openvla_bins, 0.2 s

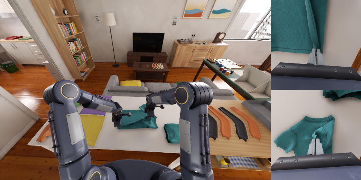R 115 226 766, 0 75 66, 0 66 -75, 2. L -130 291 748, 0 75 66, 0 66 -75, 3. Base. Camera 1596, 0 -75 -66

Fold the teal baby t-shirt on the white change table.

129 133 144 128 128 128 0 128 130 132 128 128 128 14 128 128 128
